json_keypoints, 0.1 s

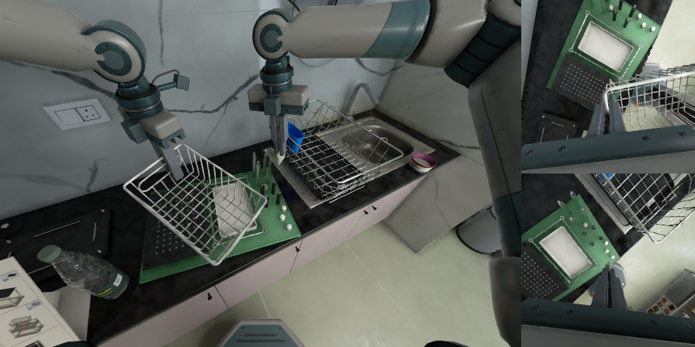R 539 -47 1204, -5 -12 -99, -42 -90 13, 3. L 457 219 1195, 0 -1 -100, -57 -82 1, 5. Base. Head 0 46. Camera 132 11 1530, 70 -1 -72, 0 -100 1
{"right": {"points": [545.1, -32.3, 1322.9, 544.0, -36.7, 1202.4, 534.5, -57.0, 1205.4]}, "left": {"points": [456.5, 220.5, 1314.6, 449.8, 208.5, 1194.7, 464.4, 229.3, 1194.5]}, "base": [0.0, 0.0, 0.000], "head": [-0.001, 0.801]}

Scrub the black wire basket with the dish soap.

{"right": {"points": [548.7, -39.9, 1321.2, 546.5, -44.5, 1200.9, 538.1, -62.4, 1203.4]}, "left": {"points": [460.2, 213.4, 1315.1, 454.1, 204.1, 1195.2, 465.6, 220.4, 1195.0]}, "base": [22.6, -38.3, -0.015], "head": [-0.003, 0.801]}
